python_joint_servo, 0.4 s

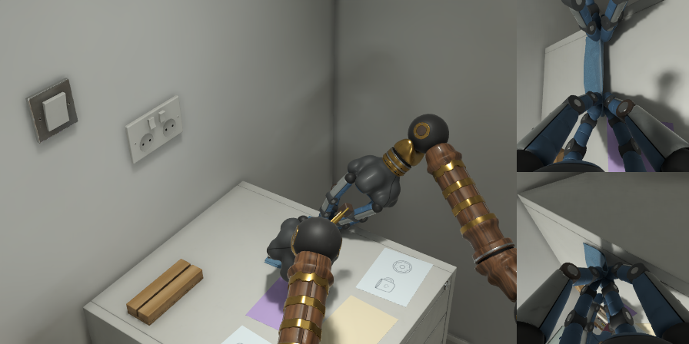R joints -10 15 36 108 34 -100 -159, 713 -280 793, 51 49 -70, -78 61 -15, 0, tips 0 -10 176, 13 3 177, 0 8 183, -13 -4 181. L joints 29 43 -83 104 28 -64 104, 709 -140 794, 50 -48 -72, -77 -63 -12, 2, tips 0 12 184, 12 -1 182, 3 -10 178, -9 3 179. Torso joints 267. Camera 67 759 1775, 52 -64 -57, -80 -60 -5
right.servo_j([-0.178, 0.266, 0.621, 1.888, 0.588, -1.746, -2.782])
right.gripper.move(0.000)
right.move_thumb(0.000, -0.010, 0.176)
right.move_index(0.013, 0.003, 0.177)
right.move_middle(0.000, 0.008, 0.183)
right.move_ring(-0.013, -0.004, 0.181)
left.servo_j([0.502, 0.752, -1.445, 1.816, 0.482, -1.123, 1.815])
left.gripper.move(0.002)
left.move_thumb(0.000, 0.012, 0.184)
left.move_index(0.012, -0.001, 0.182)
left.move_middle(0.003, -0.010, 0.178)
left.move_ring(-0.009, 0.003, 0.179)
torso.move(0.267)

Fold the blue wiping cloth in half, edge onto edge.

right.servo_j([-0.171, 0.264, 0.625, 1.910, 0.586, -1.761, -2.774])
right.gripper.move(0.076)
right.move_thumb(0.000, -0.047, 0.178)
right.move_index(0.048, 0.000, 0.178)
right.move_middle(0.000, 0.049, 0.178)
right.move_ring(-0.049, 0.001, 0.178)
left.servo_j([0.515, 0.752, -1.444, 1.839, 0.481, -1.149, 1.819])
left.gripper.move(0.047)
left.move_thumb(0.000, 0.035, 0.179)
left.move_index(0.034, 0.001, 0.178)
left.move_middle(-0.001, -0.034, 0.179)
left.move_ring(-0.035, 0.000, 0.179)
